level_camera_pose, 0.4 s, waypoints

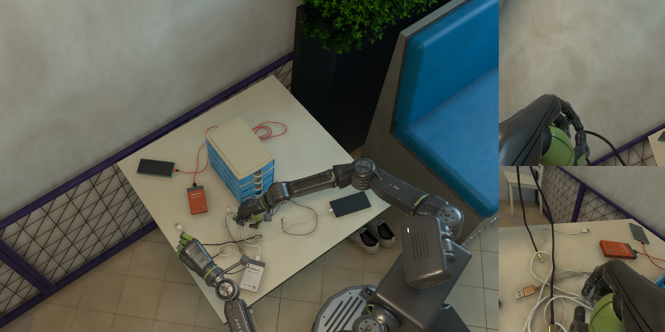R -52 1779 776, -9 95 -30, -96 -1 27, 7, tips 18 31 106, 18 63 108, 6 43 75, -10 41 66, -21 39 59. L -242 1526 615, -58 58 58, 40 82 -42, 0, tips 18 -45 106, 18 -59 108, 7 -45 63, -10 -43 56, -22 -42 51. Base. Camera 1812, -2 86 50, 100 2 0
R487945444491595470404499527007t500500500i500500500m500500500r500500500l500500500 L440882404442558558540582458000t500500500i500500500m500500500r500500500l500500500 B500500500

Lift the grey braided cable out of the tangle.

R486950445491595470404499527008 Lt501490494i502510495
